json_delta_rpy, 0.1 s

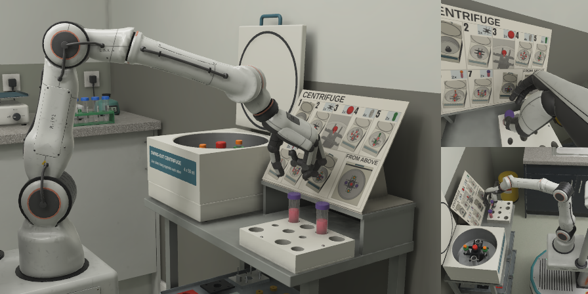R 643 -199 184, 19 30 -94, 81 -58 -2, 44, tips 21 34 176, 33 99 178, 9 100 178, -14 57 94, -30 56 84. Base. Camera -341 -1316 531, 55 81 -19, 83 -56 0

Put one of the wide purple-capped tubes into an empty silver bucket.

{"arm": {"position": {"x": -0.2, "y": -0.4, "z": -6.3}}}
